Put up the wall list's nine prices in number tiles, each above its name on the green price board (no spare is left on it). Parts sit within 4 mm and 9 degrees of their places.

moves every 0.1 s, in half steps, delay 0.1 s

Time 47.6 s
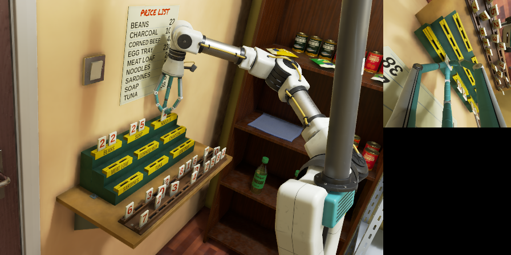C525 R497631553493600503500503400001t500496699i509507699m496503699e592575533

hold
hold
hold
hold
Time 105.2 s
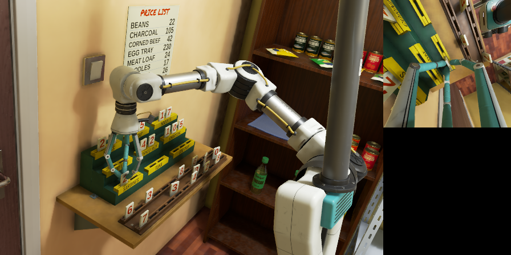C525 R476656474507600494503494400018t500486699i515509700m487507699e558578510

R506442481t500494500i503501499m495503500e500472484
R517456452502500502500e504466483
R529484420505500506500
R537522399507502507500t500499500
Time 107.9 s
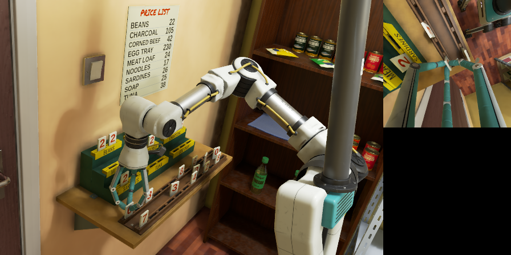C525 R485667450500600499500499400007t500491699i510506700m492504700e556575506

R500484498t500504499i492495498m506497497
R500464500t500511497i485492495m512494494e508484499
R499444506t500514495i481490492m516492491e512474497
R499426526
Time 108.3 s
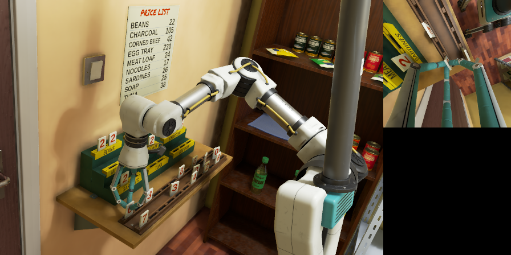C525 R485665450500600499500499400002t500493699i510505699m495501699e556575506

R498414549500502498500t500512495i481490492m516492492
R495414577
R493414597498500496500
R493418610497500494500e535490528
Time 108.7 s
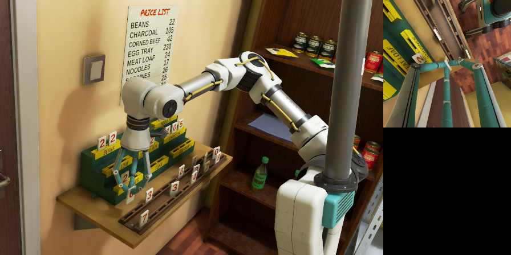C525 R485654456501600499500499400001t500494698i509505699m496501699e560570508

R493426616e531496529
R493454614497500494500e523504526
R494486605
R497526577
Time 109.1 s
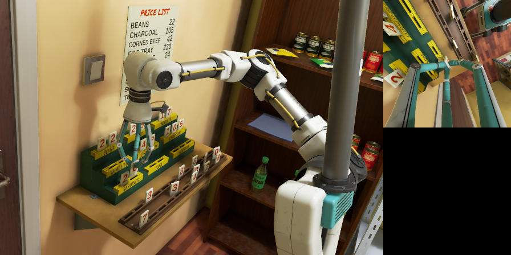C525 R483643473503600497500497400001t500494698i509505699m496501699e565569512

R497554547
R498558520
R500546504
R502528498
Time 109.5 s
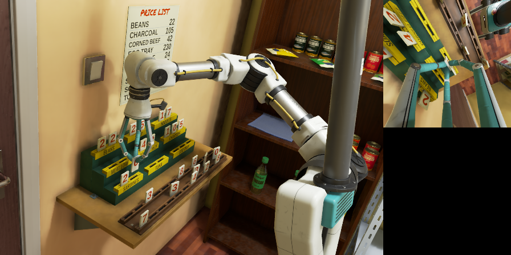C525 R483648483504600497500497400001t500494698i509505699m496501699e566574516

hold
R500504498i482489492
R500500498
hold
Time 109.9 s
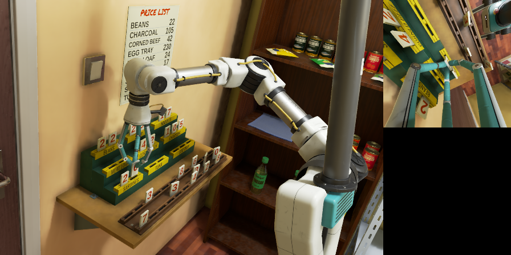C525 R483652483504600497500497400001t500494698i509505699m496501699e566575517

Ri482490492
hold
R500502496504498500500
R500506496508496497500e488496487
R499512494
R499516494
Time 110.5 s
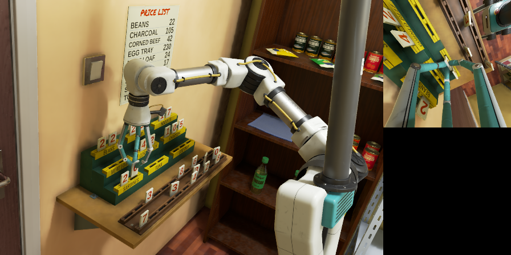C525 R483653484504600498500498400001t500494698i509505699m496501699e566575517

R500518496
R500520498
hold
hold
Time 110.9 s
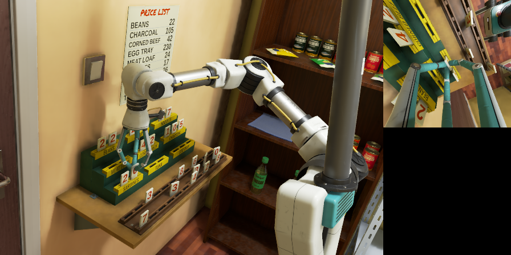C525 R483655484505600500501500400001t500494698i509505699m496501699e565576516

hold
hold
R500500498t500509497i486492495m512494495
Rt500503499i495497498m504498498
R500502498t500499500i501500500m499500500
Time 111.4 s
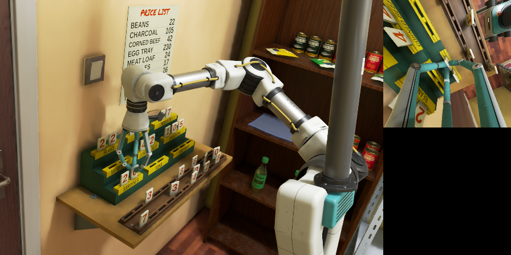C525 R483656483505600500501500400001t500494698i509505699m496502699e564576516

Rt500499500i501501500m499501500
Rt500498500i501501500m499501500
R502496496t500498500i501501500m498501500
R502488496t500494500i504502500m494504500
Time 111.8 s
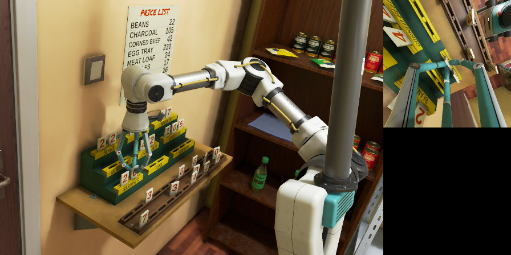C525 R482657484505600500501500400007t500491698i512507700m494503699e564576516

R502476496t500490501i508504500m489507500
R504456496t500491501i506503500
R511442489i502502500e509472493
R533446470500500502500t500498500
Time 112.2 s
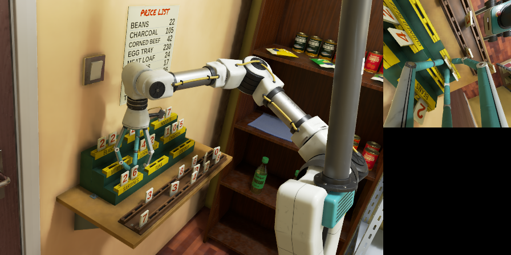C525 R483653483505600500501500400026t500481699i518510700m483509699e565575516

R554464447500500504500t500499500m499501500
R573502431499498506500
R575536431499498508500e541492527
R562562443e527508525
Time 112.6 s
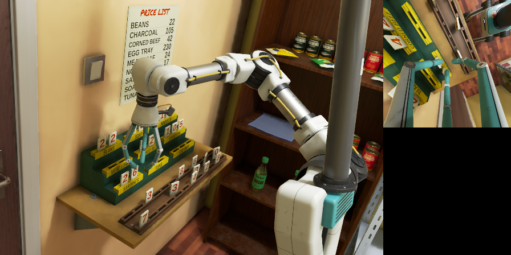C525 R490649476503600500502500400028t500480699i518511700m482510699e569570517

R544570459498500504500
R525560473
R513548486
R505528493
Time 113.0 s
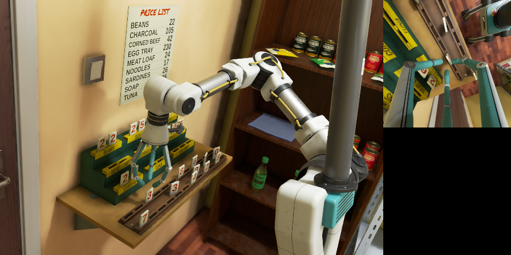C525 R497659470500600500502500400028t500480699i518511700m482510699e572572520

hold
hold
hold
hold
R500514498500502500500t500502500i497498500m502499500
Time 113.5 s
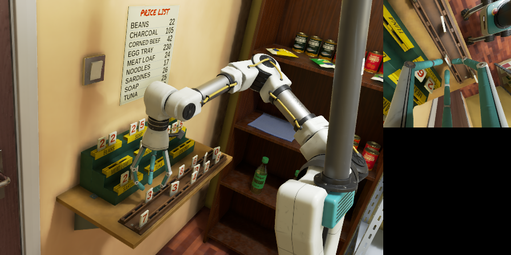C525 R497662470500600500502500400028t500480699i518511700m482510699e572573521

R500526498500504500500t500504500i495497500m504498500
R500532500t500504500
R500528498t500504500i495497500m504498500
R500518498t500504500i495497500m504498500
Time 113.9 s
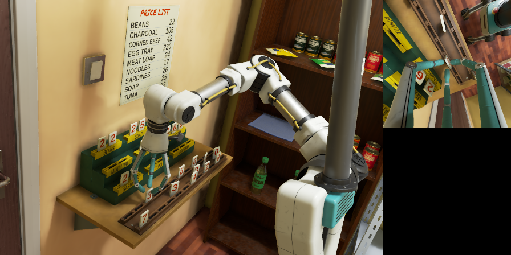C525 R497665470500600500501500400020t500484699i513508700m485508699e572575521

Rt500504500i495497500m504498500
R500506498t500504500i495497500m504498500
Rt500504500i499499499m504498500
R500496498t500499500i500500499m504498500
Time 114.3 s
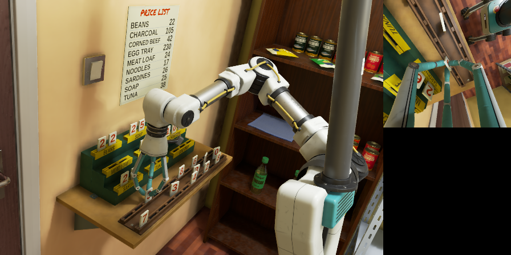C525 R497667470500600499500499400010t500488699i509505700m489506699e571576522

R500486498t500499500m505497500
R500466502m505497500e508486499
R501446508t500502499i497498499m503498498e516476500
R500434532t500508497i490495496m509495495e527474507
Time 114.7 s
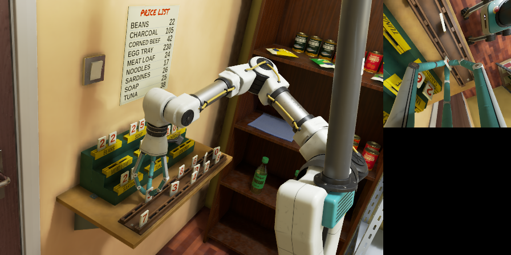C525 R497666470500600499500499400008t500488700i510505700m492504700e571576522

R499430559500502498500t500512496i484492494m514492493e532484514
R497440593498502496500t500512496i482491493m516492493e539494524
R495450613
R496460625497500494500i483491492
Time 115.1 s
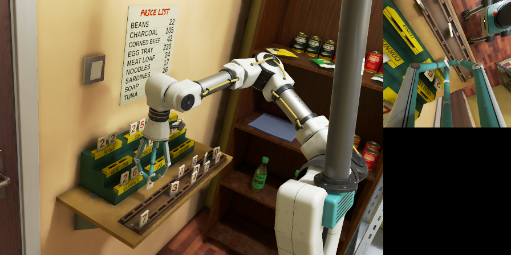C525 R497656478501600499500499400002t500493698i509504699m495502698e576572523

R497468627
R497476615
R497486597500500496500e514514515
R500500566
